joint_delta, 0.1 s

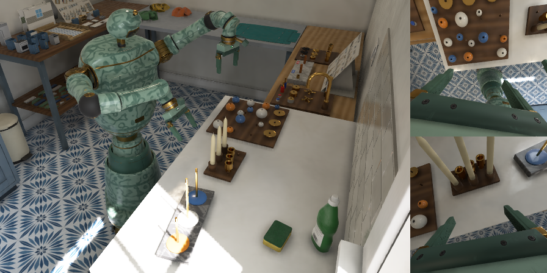R joints 107 25 -95 108 -144 87 48, 556 -36 113, 57 15 -81, 26 -97 0, 110. L joints 144 48 -114 89 164 -127 83, 482 306 279, 0 0 -100, 0 -100 0, 110. Torso joints 296. Base. Camera 1430 -849 945, -56 59 -59, 72 69 1

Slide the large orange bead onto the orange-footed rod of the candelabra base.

L500500500500500500500500 B500499509
